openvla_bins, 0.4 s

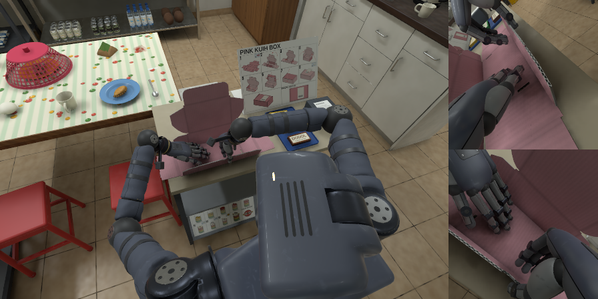R 11 25 940, 7 75 66, -42 -58 70, 22, tips 16 18 125, 21 57 126, 4 53 126, -12 57 122, -28 59 109. L -166 65 982, -1 58 81, -95 25 -20, 30, tips 56 -104 74, 27 -143 97, 4 -154 100, -18 -145 98, -40 -123 85. Base. Camera 1596, 3 -60 -80

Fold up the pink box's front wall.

129 128 128 127 129 128 15 129 139 126 128 124 126 128 126 127 128 122 128 128 123 128 128 128 128 128 128 128 40 128 128 128 128 128 128 128 130 129 128 128 128 128 128 128 128 128 128
